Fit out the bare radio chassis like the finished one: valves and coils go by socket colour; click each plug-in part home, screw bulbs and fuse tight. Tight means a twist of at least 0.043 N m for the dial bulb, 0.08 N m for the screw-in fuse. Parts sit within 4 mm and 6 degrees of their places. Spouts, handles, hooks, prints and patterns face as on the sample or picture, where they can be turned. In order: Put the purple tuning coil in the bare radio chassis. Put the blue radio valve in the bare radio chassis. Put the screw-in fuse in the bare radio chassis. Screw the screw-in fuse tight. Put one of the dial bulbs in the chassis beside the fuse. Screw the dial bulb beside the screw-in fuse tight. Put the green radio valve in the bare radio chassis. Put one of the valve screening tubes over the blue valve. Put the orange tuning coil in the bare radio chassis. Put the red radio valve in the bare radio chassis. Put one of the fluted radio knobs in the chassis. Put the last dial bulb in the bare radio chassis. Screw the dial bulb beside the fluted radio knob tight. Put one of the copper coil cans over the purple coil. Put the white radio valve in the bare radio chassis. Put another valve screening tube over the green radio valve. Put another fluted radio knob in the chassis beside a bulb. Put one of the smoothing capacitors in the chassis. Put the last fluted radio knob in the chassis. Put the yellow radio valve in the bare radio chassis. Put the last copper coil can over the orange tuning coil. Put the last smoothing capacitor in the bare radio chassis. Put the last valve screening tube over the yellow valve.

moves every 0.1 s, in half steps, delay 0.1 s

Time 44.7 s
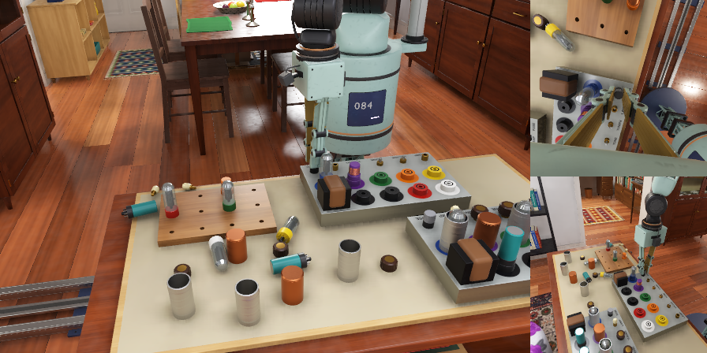C531 R528633489500600500477500597020e540436525

R502502501500564500500
R502502501500576500500
R499502502501578498500
R499502502499580497500
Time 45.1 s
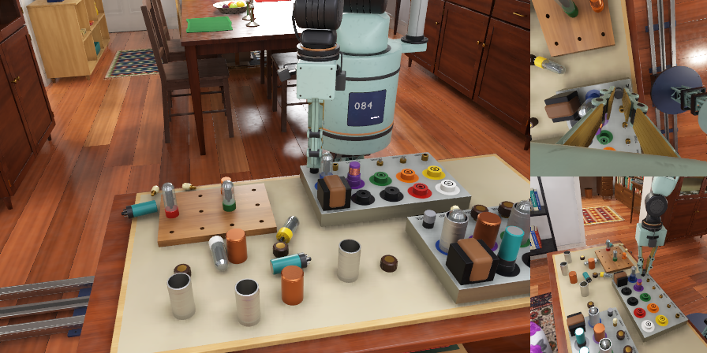C531 R528633489500600500523500597020e541436525

R501502503500580500500
R501502503502580504500
R502502501502578501500
R502502501498578496500
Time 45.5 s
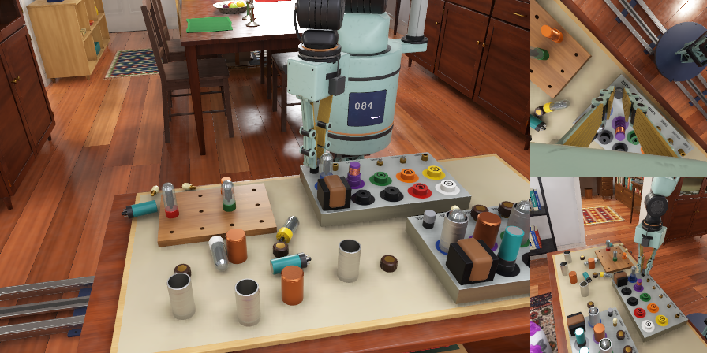C531 R528633489498600500575501567020e541436525

R501502503499580497500
R499502502502580501500
R501502503503578499500
R502502501499578497500
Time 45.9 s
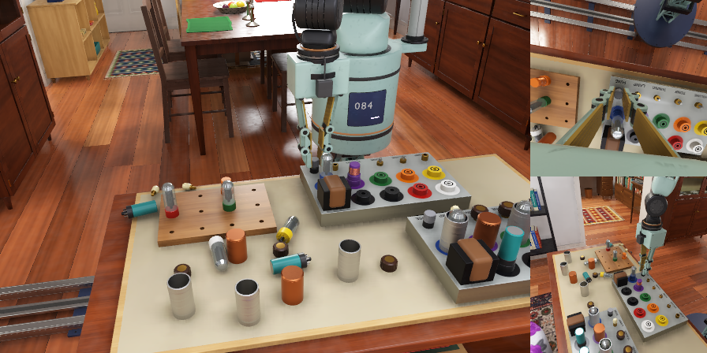C531 R528633489500600500599500512020e541436525

R502502501500580500500
R501502503503578499500
R501502503501578498500
R501502503501580498500
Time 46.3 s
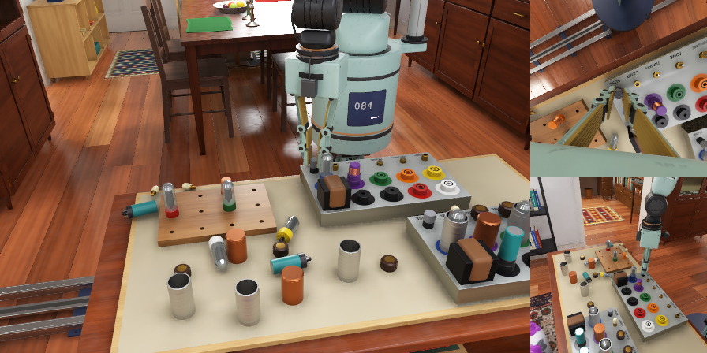C531 R527633489500600500589500454020e540436525

R502502501500578500500
R501502503501578498500
R502502501500580500500
R501502503500580500500
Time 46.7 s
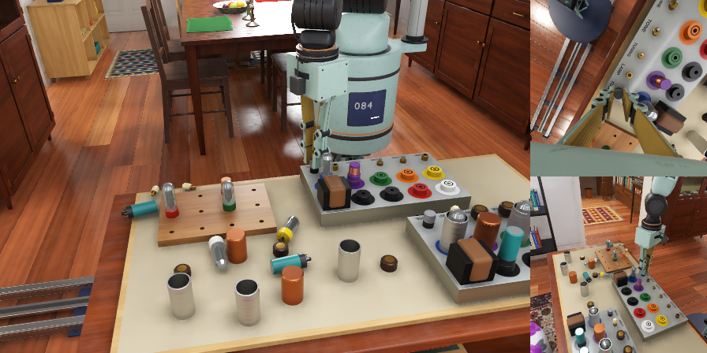C531 R527633489500600500546500411020e540436525

R502502501501578498500
R502502501501578498500
R501502503500580500500
R502502501500578500500
